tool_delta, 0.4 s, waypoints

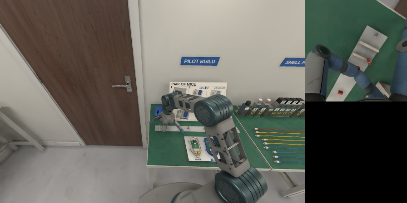R 95 685 521, 0 100 0, 33 0 95, 0, tips 0 -8 128, 118 0 144, 0 9 128, -117 0 144. Base. Camera 707, 0 64 76, 100 0 0

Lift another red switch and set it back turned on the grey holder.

R513487499501500543500t500501499i503500497m500498499r499500499 B500500500
